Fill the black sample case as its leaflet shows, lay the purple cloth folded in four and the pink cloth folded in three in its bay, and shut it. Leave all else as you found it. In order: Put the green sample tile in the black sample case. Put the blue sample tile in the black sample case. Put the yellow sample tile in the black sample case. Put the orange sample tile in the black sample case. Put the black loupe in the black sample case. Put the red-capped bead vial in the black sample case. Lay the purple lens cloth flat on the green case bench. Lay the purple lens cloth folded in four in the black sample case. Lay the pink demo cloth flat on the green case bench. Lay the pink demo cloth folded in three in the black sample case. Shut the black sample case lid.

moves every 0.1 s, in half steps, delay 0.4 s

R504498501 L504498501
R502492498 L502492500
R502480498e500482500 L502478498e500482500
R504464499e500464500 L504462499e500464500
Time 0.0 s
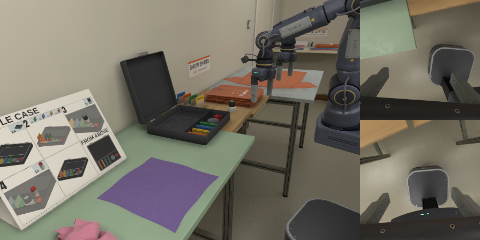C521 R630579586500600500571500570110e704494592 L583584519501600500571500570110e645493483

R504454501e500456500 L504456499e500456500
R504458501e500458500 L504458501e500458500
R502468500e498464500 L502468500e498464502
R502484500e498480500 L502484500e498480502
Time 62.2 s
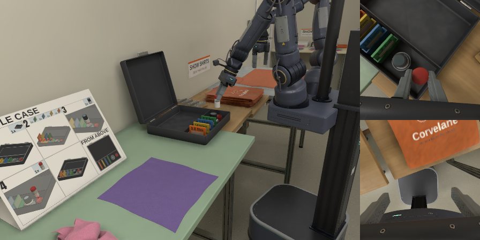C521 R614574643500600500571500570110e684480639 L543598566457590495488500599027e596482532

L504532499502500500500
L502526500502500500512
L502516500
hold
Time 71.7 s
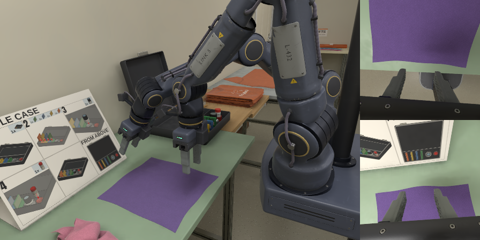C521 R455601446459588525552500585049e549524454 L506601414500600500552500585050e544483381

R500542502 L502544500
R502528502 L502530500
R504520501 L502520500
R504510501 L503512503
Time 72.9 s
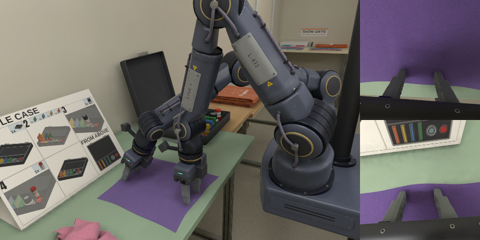C521 R454625446459588525552500585049e545538452 L506626415500600500552500585050e523493399

R503506503500500500490 L502504500502500500490
hold
hold
hold
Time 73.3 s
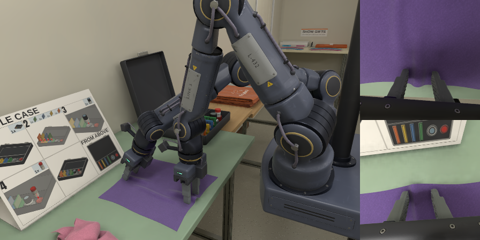C521 R454625446459588525552500585039e545538452 L506626415500600500553500585040e523493399

L504504501500500500500
hold
hold
hold
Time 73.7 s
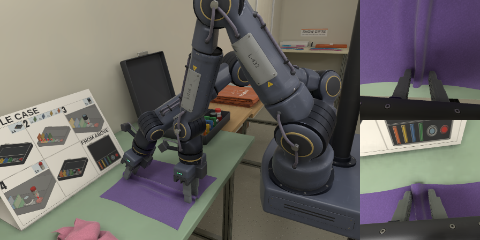C521 R453625446458587525552500586029e545538452 L506626415500600500553500585030e523493399

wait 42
R505506503500502498490 L502504500500500500490
hold
hold
hold
hold
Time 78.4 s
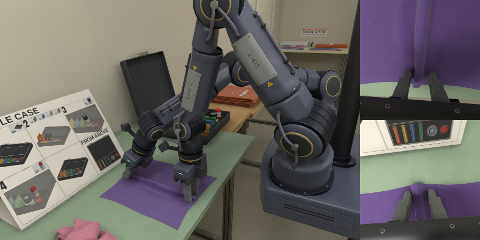C521 R453625446458587525552500585029e545538452 L506626415500600500552500585031e523493399

hold
hold
hold
hold
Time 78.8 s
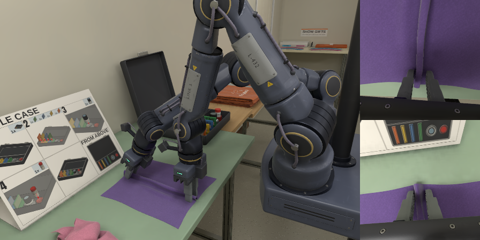C521 R454625446459587525553500585019e545538452 L506626415500600500552500585021e523493399

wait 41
R504506501500500498490 L504504501500500500490
hold
hold
hold
L502504500500500500497
hold
R505506503498500500495 L504504501500500500495
L504504501500500500495
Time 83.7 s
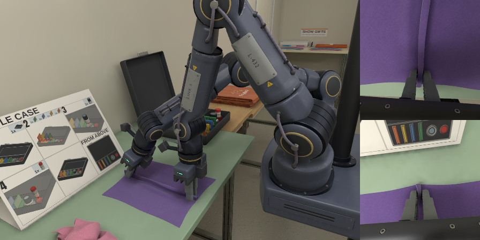C521 R453625446459588526552500585009e544538452 L506626415500600500552500585011e523493399

hold
hold
hold
hold
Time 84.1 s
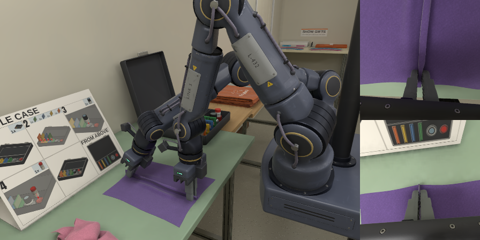C521 R454625446459588525552501585002e545538452 L506626415500600500552500585008e523493399

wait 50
R504484501 L502480500
R504462501 L502452500
R504432501 L504428501
R504416501 L504414501
R504412499 L504412501
R502412498 L502412500500500500500
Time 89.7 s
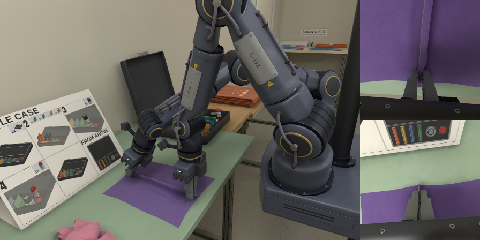C521 R454623447459588525552500585002e545537453 L505623415500600500552500585008e524492398

R502410500 L502412502
R503420503 L503420505
R509448514500498502500 L511448517498498502500
R517486526495496503500 L520486531495496503500
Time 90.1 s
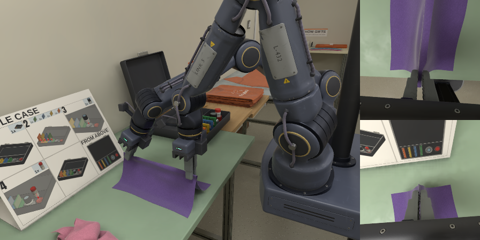C521 R454605446459588525552500585002e548528454 L506605415500600500552500585008e539484385

R522518540493496505500 L527520547491496504500
R528540549491496504500 L533542556491496504500
R534546559489498506500 L537546563490498506500
R539542564488498508500 L541542566490498506500
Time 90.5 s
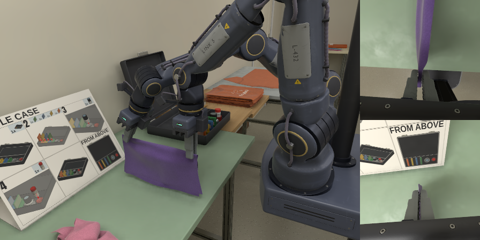C521 R455592448458588524551501586002e551520456 L507592417499600499552501586008e550482375

R540538562488500508500 L540540562490500506500
R540542560489500506500 L538542561490500506500
R536544559489500506500 L534542559490500506500
R533544556489500506500 L535544555488500508500
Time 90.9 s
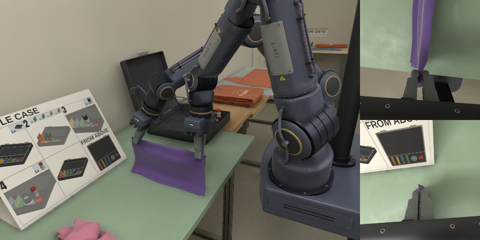C521 R461600459454587516549510586002e554512464 L513600429495599491549510586008e544482388

R534544552489500506500 L533546554488500508500
R534544552488500508500 L534546552489500506500
R531546554488500508500 L534546552490500506500
R528540549489500506500 L530540550490500506500
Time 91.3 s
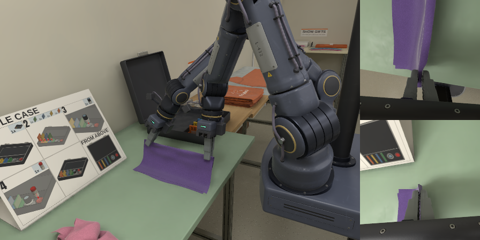C521 R469610473450586508548520585002e556507473 L521610443490598483548520585005e541485410

R524532538491500504500 L524532538493500505500
R517522526495500505524 L517522526495500503524
R510512512 L510512512
hold
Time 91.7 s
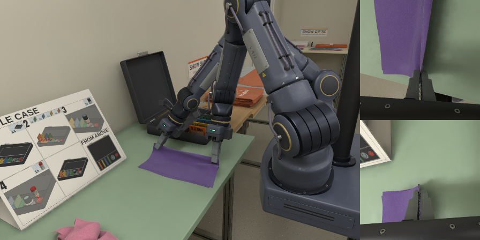C521 R475620484446584501547530583002e555508484 L528620454485595474547530583003e544493433

hold
hold
hold
hold
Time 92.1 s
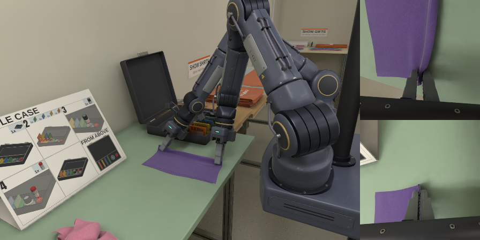C521 R478624489443582498546534582002e554510491 L531624460483594470546534582017e547498443

hold
R507504508500502498500 L502498502
R512498519 L510492512
R518492531 L517486524
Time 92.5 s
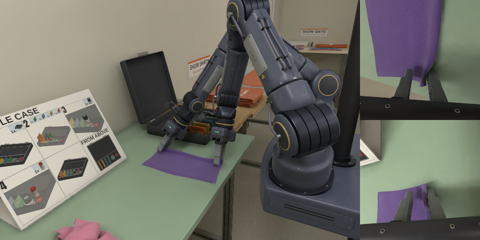C521 R478623488443582497546534582025e555510491 L531624459483594471546534582027e547498443

R520480531 L518478529
R519468527 L518468529
R513454517 L512454519
R507446508 L507446508
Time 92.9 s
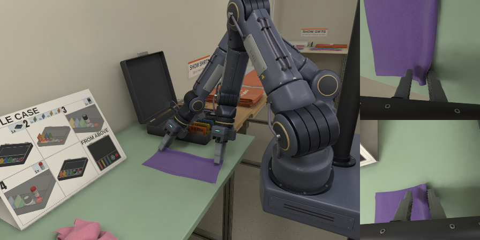C521 R479623491443582498547534581026e555509493 L532623461483594471546534582027e548498443

R503450505 L503452503
R502464500500498500500 L502466500500502500500
R502480498502492498500 L494480490500508498500
R503488497505484497500 L484490478501516496500
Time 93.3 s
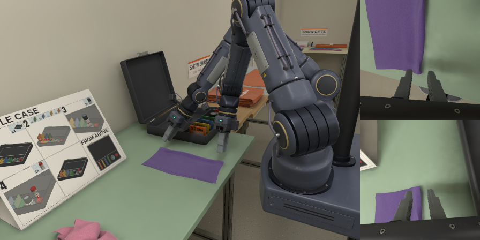C521 R482615496443582498547534582026e561505499 L535615467483594471546534582027e550496441

R504490493507476495500 L472492467503524495500
R506488491509470496500e514514556 L464488459505532495500
R506488489510468494500e514516558 L463486455507534495500
R506486491510466494500e513518552 L463486455508534493500
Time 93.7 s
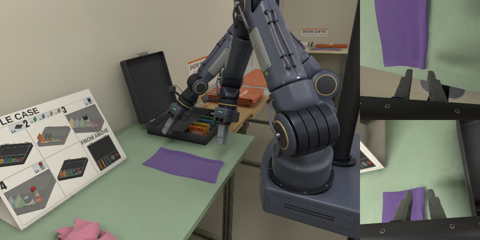C521 R483609497444583497544533584026e566501503 L534609466483594472550533580027e550492435

R506486491510466494500e511520545 L463488455506536493500
R508488492510466494500 L463488455506536493500
R506488491509466496500 L464486457506534493500
R508488490509466496500 L465486455506534493500
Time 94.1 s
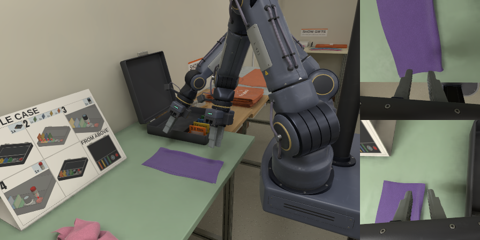C521 R483606495449586490525525594026e569503513 L526606457482596480569527567027e545488424

R508488490510466494500 L465488455505534495500
R508488492510466494500 L465486455505534495500
R508490492510468494500 L466486460506534493500
R510490490510466494500 L465486466506536493503
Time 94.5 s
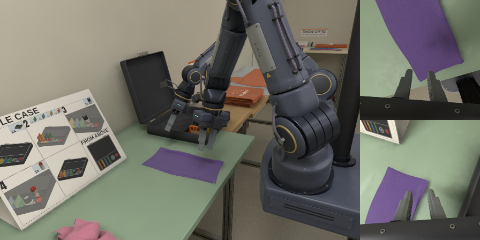C521 R485604493456588484500517598026e571507522 L518604448484598490586519547027e540485409

R510490492510466494500 L466488478505536495500
R512492492510468494506 L467490491505534495511
R515490487509466496500 L469492503506534493500
R521488480509466496514 L471492512506534493509
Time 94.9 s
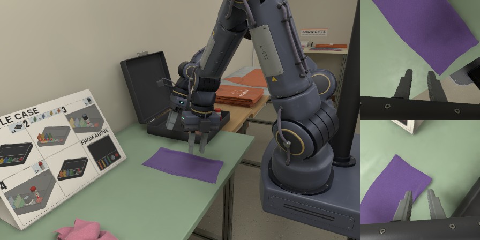C521 R486602491465592481475511596026e572510526 L510601439487599498596513524027e538484394

R526488475510468494500 L473492521506536493500
R531490472510468494514 L474494527506536493509
R533494470510466494500 L475494531506534493500
R535496471511466494508 L474492533506534493508
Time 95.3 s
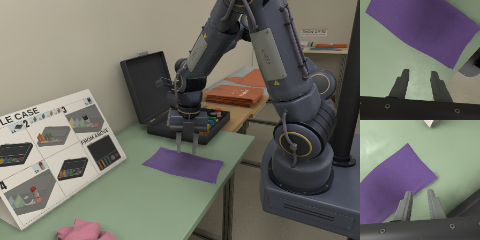C521 R489600489474594480451505587027e571512527 L502599437493600505600507498045e536485387

R535494471511466494500 L475494531505532495500
R535492471510466494507 L478494526505528495503
R532496474507470495500 L486496519505520497500
R527496477507476495500 L491496512502512498500
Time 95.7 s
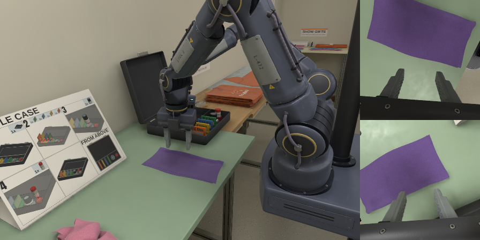C521 R495598483483597481431502573055e570511525 L496598444501599511596502472062e530489387

R520496484507482497500 L496498507502506500500
R515496489504486499500
L502498500500500500500
R505498497500498498503
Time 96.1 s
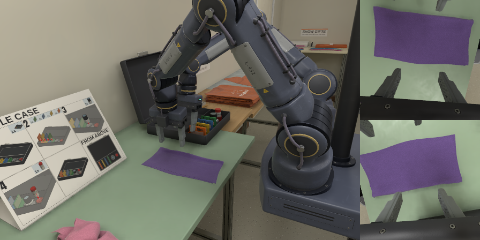C521 R502597477491598485416500554063e570509523 L491597449507599513589500455067e523492388

hold
hold
hold
hold
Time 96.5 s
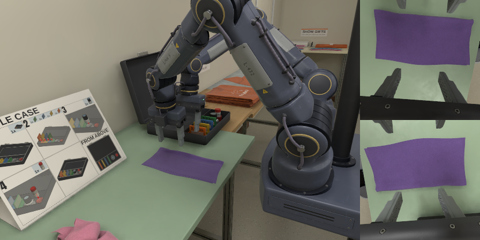C521 R504597475493599487412500547063e569508522 L491597449507599514588500453067e522493389

hold
hold
hold
R502500498
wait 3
R502520500e492514508 L505520503
R504544501500500502500 L511544506
R505564503 L512564511
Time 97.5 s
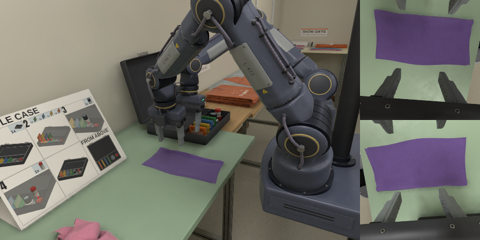C521 R504597475494599487412501547066e569509521 L491597449507599514588500453067e523493389

R507574504500498502500 L513574513
R507576504 L513574513
R507572504 L514572511500498500500
R505558503 L512556509
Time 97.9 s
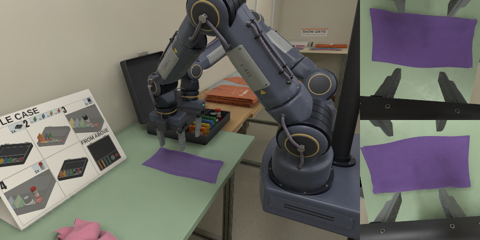C521 R505604475493599487412500547066e567511522 L492604450507599514588500453067e520494390

R504540501 L509540506
R504528501 L505528503
R502520500 L502522500
R502512500
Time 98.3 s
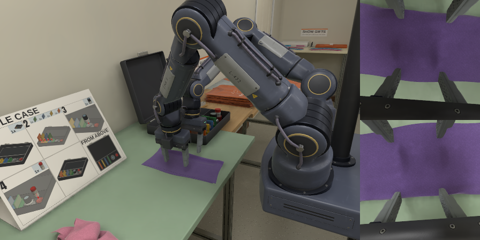C521 R506620476493599487411500546066e562517523 L494620453507599513589500454067e513501399

hold
R502504500500500500490 L502502500500500500490
hold
hold
